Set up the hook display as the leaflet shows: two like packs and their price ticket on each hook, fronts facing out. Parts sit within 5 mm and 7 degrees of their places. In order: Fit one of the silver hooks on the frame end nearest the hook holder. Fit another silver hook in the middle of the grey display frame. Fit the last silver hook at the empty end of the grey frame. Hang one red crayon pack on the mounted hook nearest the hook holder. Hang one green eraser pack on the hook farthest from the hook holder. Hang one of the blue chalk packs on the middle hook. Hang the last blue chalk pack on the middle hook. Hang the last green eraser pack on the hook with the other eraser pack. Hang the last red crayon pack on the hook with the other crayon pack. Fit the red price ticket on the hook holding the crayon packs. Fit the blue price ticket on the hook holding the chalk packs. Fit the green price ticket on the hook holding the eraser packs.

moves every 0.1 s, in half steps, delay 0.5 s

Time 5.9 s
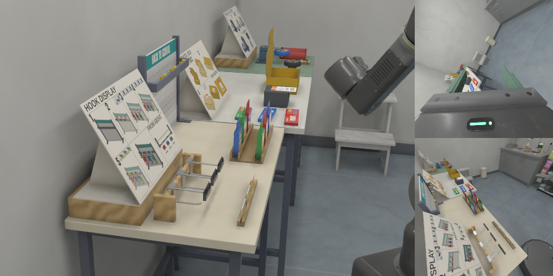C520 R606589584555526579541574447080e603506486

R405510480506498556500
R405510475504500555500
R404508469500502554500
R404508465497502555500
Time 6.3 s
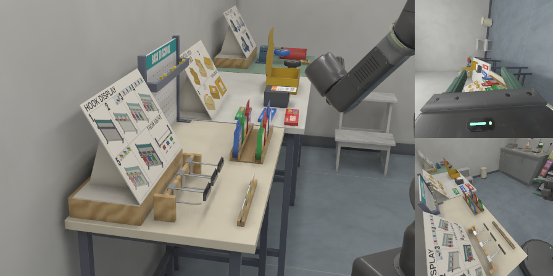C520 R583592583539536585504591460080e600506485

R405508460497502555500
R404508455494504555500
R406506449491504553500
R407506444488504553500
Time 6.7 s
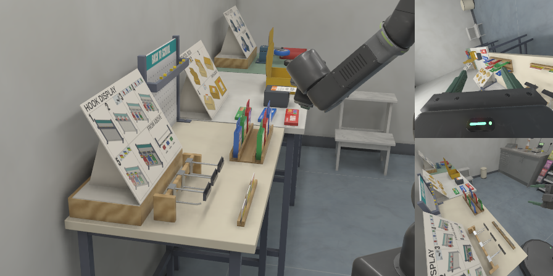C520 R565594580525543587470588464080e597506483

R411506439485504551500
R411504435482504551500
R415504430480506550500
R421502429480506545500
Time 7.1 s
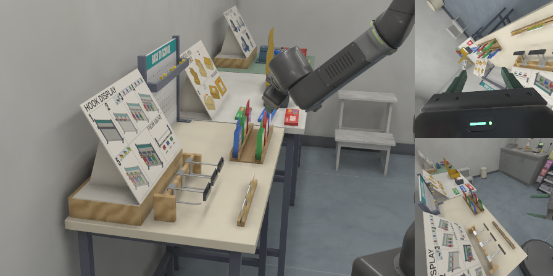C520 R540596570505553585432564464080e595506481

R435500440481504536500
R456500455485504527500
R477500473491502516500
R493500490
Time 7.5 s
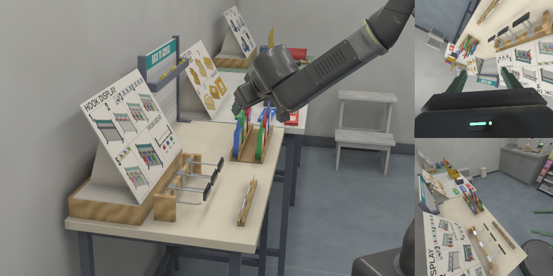C520 R520597556486560579412529462080e593506479

R500498500499500502500
hold
hold
R504500501
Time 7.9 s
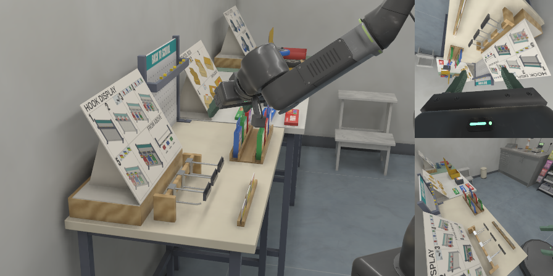C520 R507598544474563573407502465080e591507476

hold
B502497503
B506491509
B510484516
B513479521
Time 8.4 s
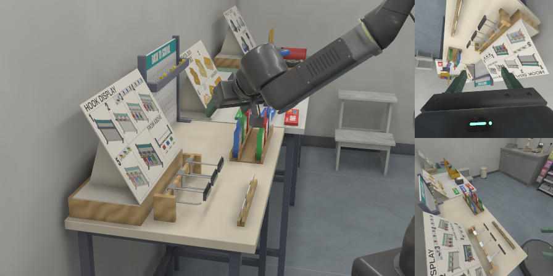C520 R506597544473564572406500465080e591507476

B516474526
B520468532
B524463538
B527459542
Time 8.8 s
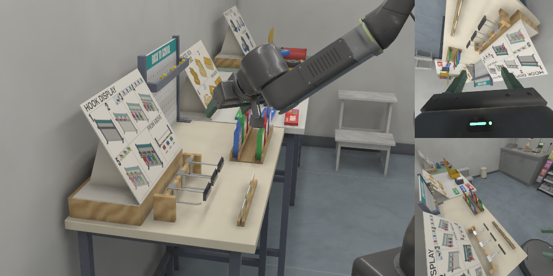C520 R506598544472564572407500464080e592507477

B529455546
B532451550
B535448554
B537446556
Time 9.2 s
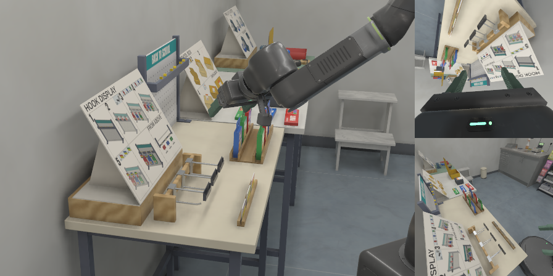C520 R508597546466564569410500456080e598507486

B538444558
B539442560
B540441562
B540441562
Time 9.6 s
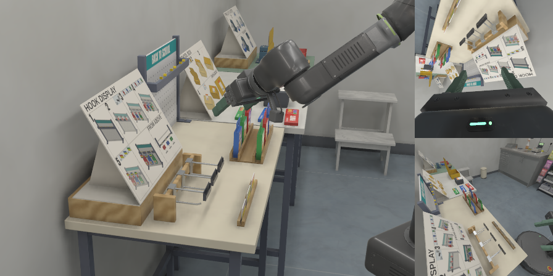C520 R510597549457564564417500444080e607507502

B540441561
B540441560
B539443560
B537445558
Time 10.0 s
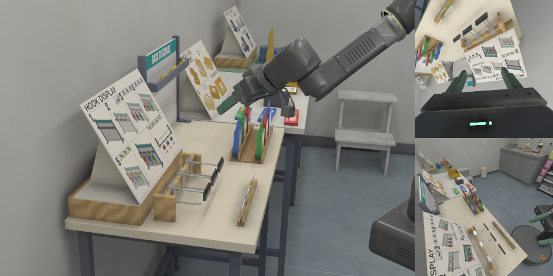C520 R511598553448564557427500432080e615507525

B535447555
B533449551
B531453548
B528457544
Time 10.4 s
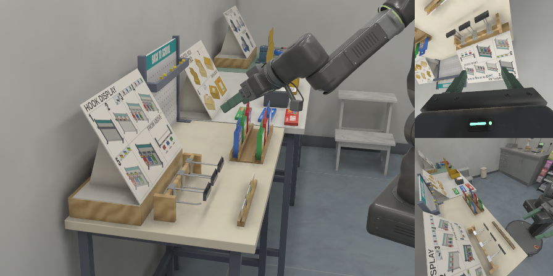C520 R512597559437564544442500418080e620507550

B525462540
B522466535
B519471530
B515476524
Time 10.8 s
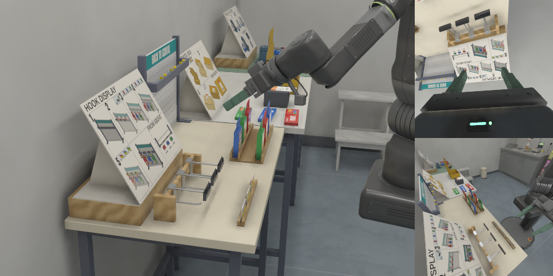C520 R512597563430564533457500410080e619507573

B511482518
B507488512
B504494506
hold
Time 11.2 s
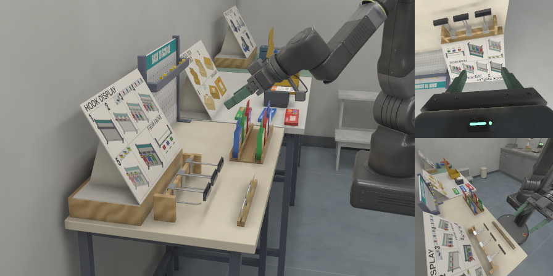C520 R511598566427564525468500405080e617507589

hold
hold
hold
hold
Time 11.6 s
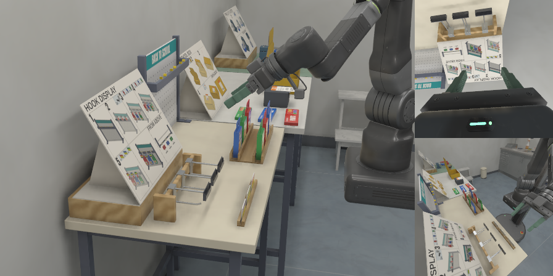C520 R510598568426564520474500403080e615507597

R500502502
R500508502e500510500
R502518502e502520500
R502528502e502530502
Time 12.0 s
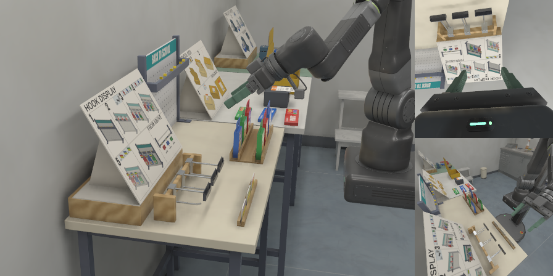C520 R510598568426564520475500403080e615507597

R502536502e500538500
R500544502e498542498
R500552500e494544496
R500550500e496544496
R500542502e500542500
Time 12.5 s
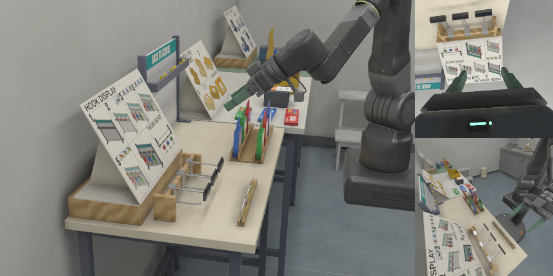C520 R510599568426564520475500403080e614509597

R502538502e502540502
R502540502e500540500
R502538502e500540500
R500540502e500540500
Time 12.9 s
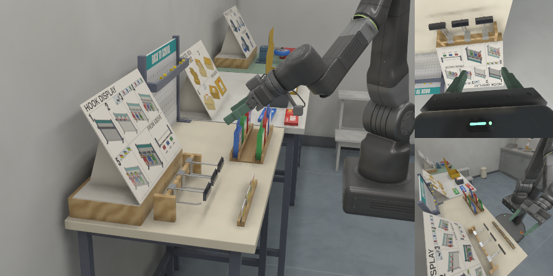C520 R510610568426564520475500403080e614518596

R500538500e500540500
R500540500e500540500
R502538502e502540500
R502540502e500540500
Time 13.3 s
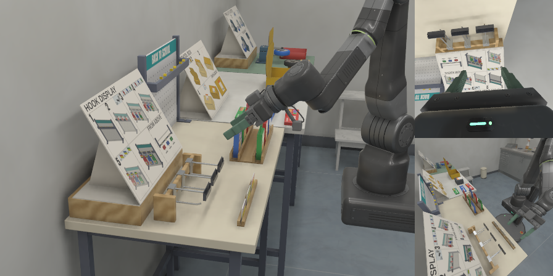C520 R510619568426564520475500403080e614527596

R500538502e500540500
R500540502e500540500
R500540502e500540500
R502540502e500540500
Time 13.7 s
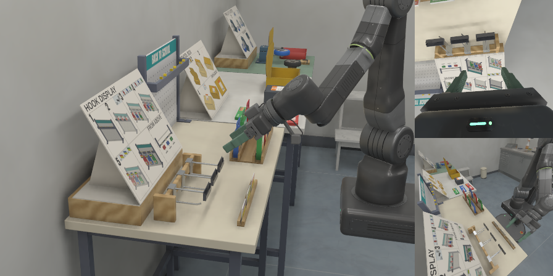C520 R510628568426564520475500403080e613536596

R502538500e502540500
R502538500e502540500
R500538502e500540500
R500538502e500540500
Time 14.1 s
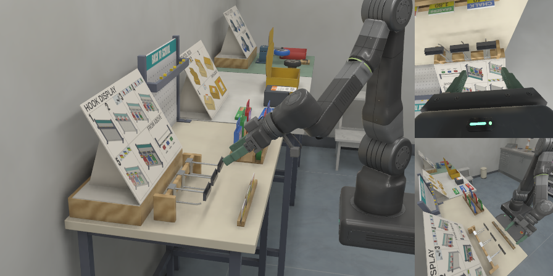C520 R510637568426564520475500403080e613544596

R500538502e500540500
R500536500e502540502
R502530502e506540504
R502522502e508532504
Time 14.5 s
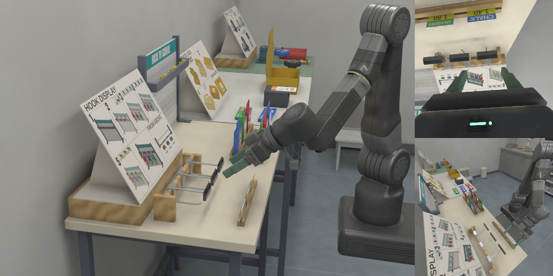C520 R510646568426564520475500403080e614553596

R500512502e504518502
hold
hold
R486508500500498500500
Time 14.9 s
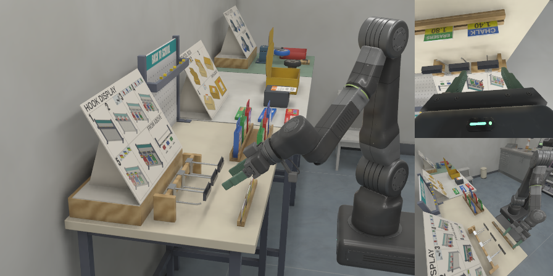C520 R510653568426564520475500403080e614562596

R470518498
R456526499500498502500
R450530501500496502500
R448528505
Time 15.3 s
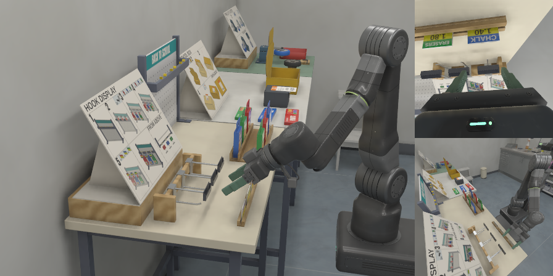C520 R510657568426564520475500403080e615567597

R452522509
R460516509500500502500
R472512510500500502460
R484506506500500500460
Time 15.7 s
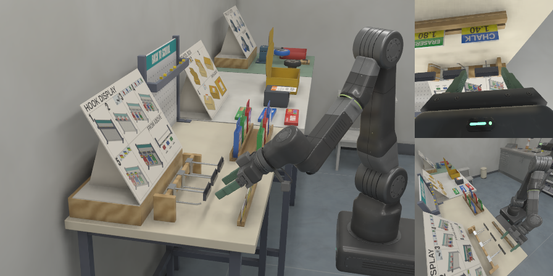C520 R504661568425563519476500403080e609568594

R494502502500500500460
hold
R502500502500500500460
R502498502500500500490
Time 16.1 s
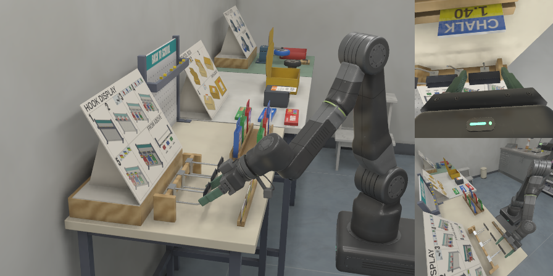C520 R494666569425563518477500403080e599571591

R502498502500500500490
R502498502500500500490
hold
hold
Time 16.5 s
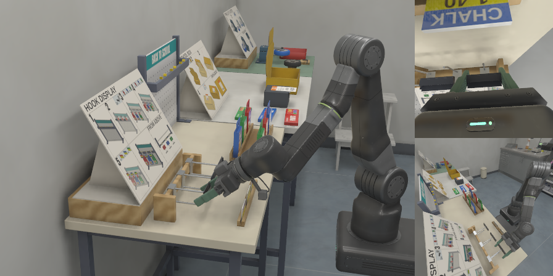C520 R491667570424563518477500403068e597572591

hold
hold
hold
R502498504
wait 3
R504474502
R504448504
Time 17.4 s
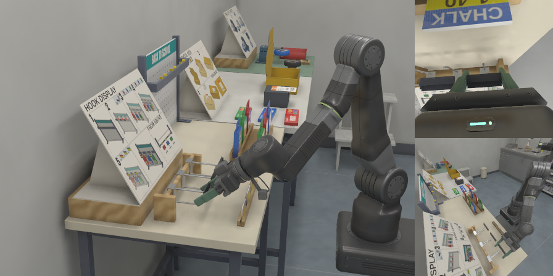C520 R491667570425563518477500403068e597572591

R502422510
R500410522
R497414546
R497430570500500500500
R497444588
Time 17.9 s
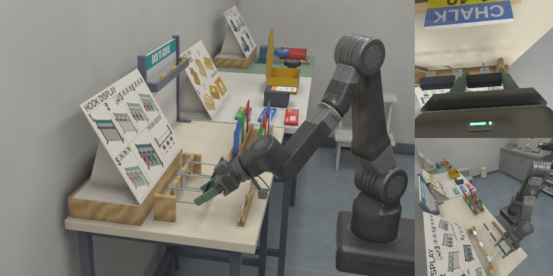C520 R491665570425563518477500403068e598571591

R495452596500500498500
R495456596
R495458596500502498500
R495458596
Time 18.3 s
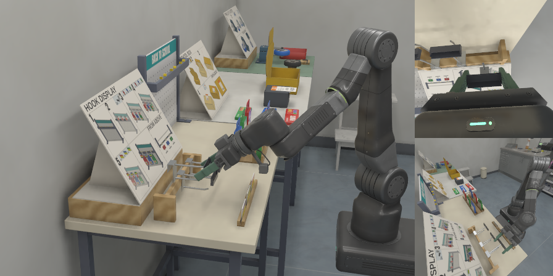C520 R491650573425563518477500403068e608568597

R497458598
R497458598500500498500
R495458598
R495460598
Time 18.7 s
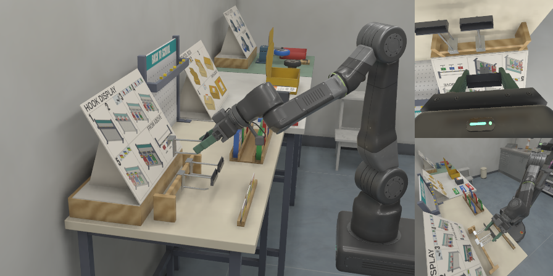C520 R490637595426565517478500402068e616566605

R495462598500502498500
R495464598
R495464598
R497466600
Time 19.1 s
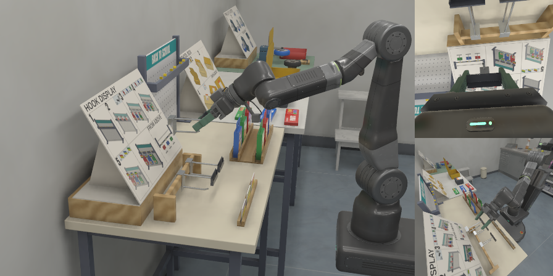C520 R490630614426565517478500403068e621565608

R497470602
R495474602
R495474600
R495478600
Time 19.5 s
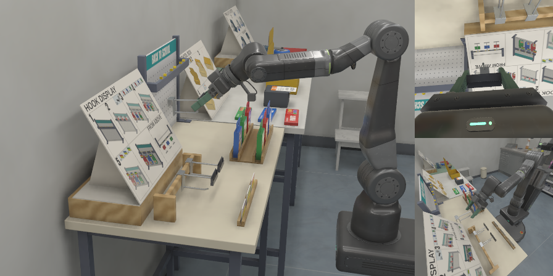C520 R488621638428567516477499403068e620565610

R495482596502500502500
R497488578
R499492552
R500494526
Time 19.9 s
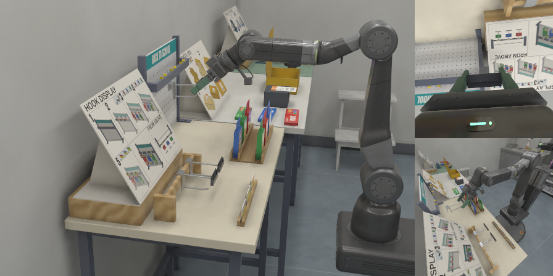C520 R488615657428567516477499403068e615566614

hold
hold
hold
hold
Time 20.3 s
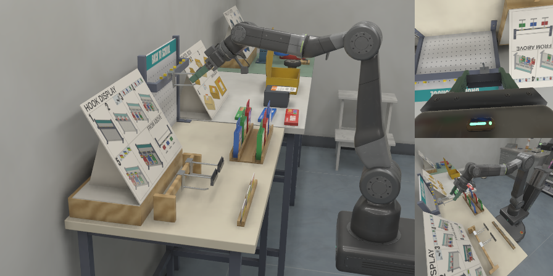C520 R486611680427567516478500403068e607568620

hold
R502496494
hold
hold
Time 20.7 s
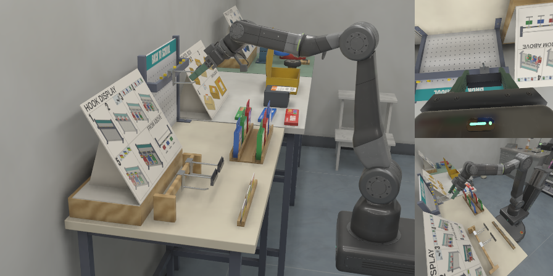C520 R486610684427566517477500403068e606568621

hold
R488500502502500506500
R476500504502502508500
R474504506
R476504506500500502500
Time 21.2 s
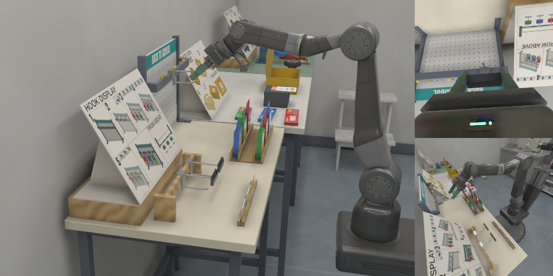C520 R486610683427566517477500403068e606568621

R480504504
R486504502
R494508502
R498512500
R498518500
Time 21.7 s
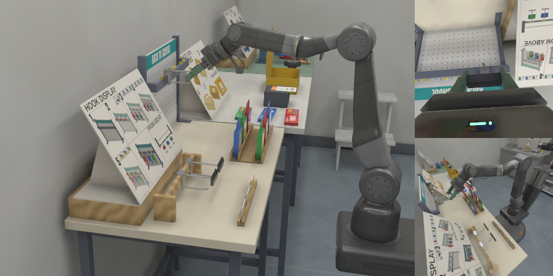C520 R482610684425564518477500403068e604569622

R498520500
R498522500
R500520500
R500514498
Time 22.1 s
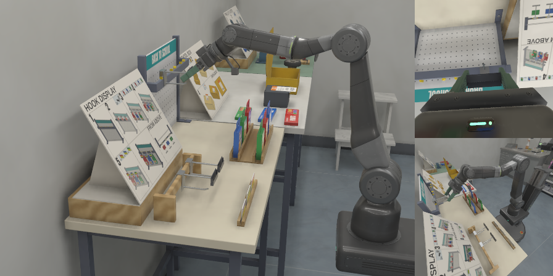C520 R479612685425564518477500403068e601570623

R502510498
R502506500500500500500
hold
R502500500
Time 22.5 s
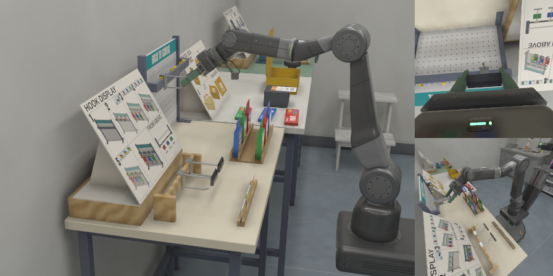C520 R479615685425563518477500403068e600570623

hold
R502500500500500500512
hold
hold
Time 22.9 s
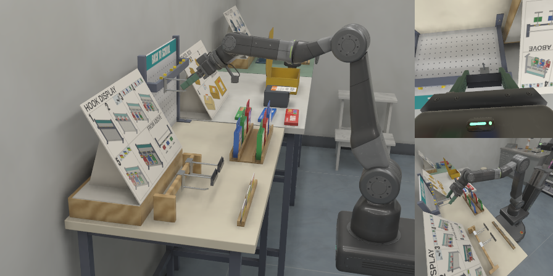C520 R479618684424563518477500403068e600570623

hold
R504498496
R522492492
R546486489
R570482481
R580484471
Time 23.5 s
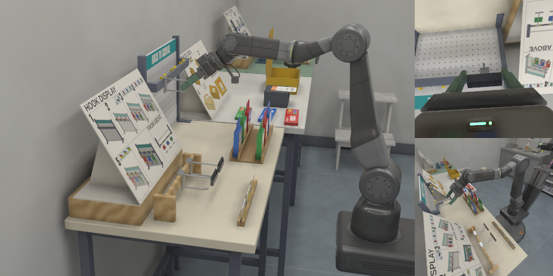C520 R479618685424563518477500403080e600570623

R571496457
R553514443
R533530424500500498500
R519542414
